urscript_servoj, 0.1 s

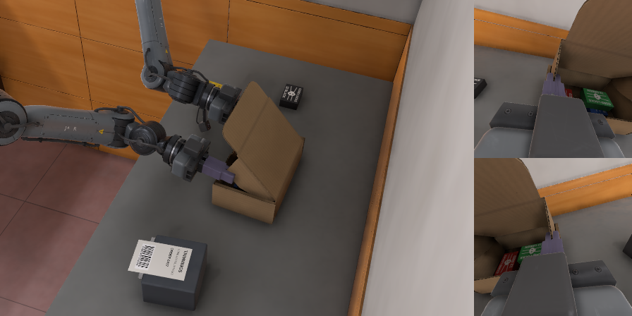R joints 13 6 -61 62 58 -7 32, 571 -88 105, 99 -9 -13, -10 -99 -3, 2. L joints 26 19 -85 65 58 -20 50, 586 116 105, 99 -5 -14, -4 -100 2, 2. Torso joints 548. Camera 787 -932 1092, -16 66 -73, 95 30 6
servoj([0.2319, 0.1028, -1.0566, 1.0836, 1.0081, -0.1269, 0.5518]) # right
rq_move(250) # right
servoj([0.4605, 0.3361, -1.4843, 1.1304, 1.0193, -0.3469, 0.8798]) # left
rq_move(249) # left
set_torso([0.548])

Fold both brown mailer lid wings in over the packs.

servoj([0.2323, 0.1054, -1.0551, 1.0922, 1.0032, -0.1390, 0.5464]) # right
rq_move(255) # right
servoj([0.4603, 0.3300, -1.4835, 1.1193, 1.0167, -0.3431, 0.8838]) # left
rq_move(190) # left
